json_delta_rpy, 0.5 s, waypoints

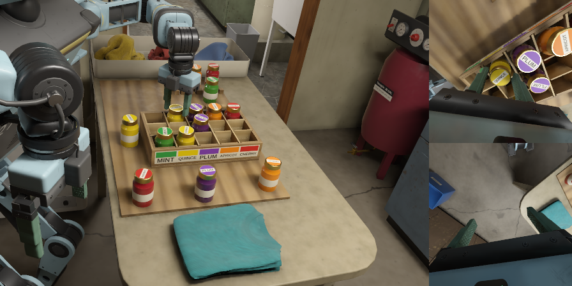R 379 -324 1040, 0 0 -100, 0 100 0, 110. L 370 327 872, 0 0 -100, 96 -26 0, 52. Base. Camera 625 -697 1470, -10 83 -55, 97 21 13

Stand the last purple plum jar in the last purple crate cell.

{"left": {"position": {"x": 10.9, "y": -18.4, "z": 38.8}, "grip": 0.52}, "base": {"forward": -0.1, "left": 0.0, "turn_left": 0.0}}
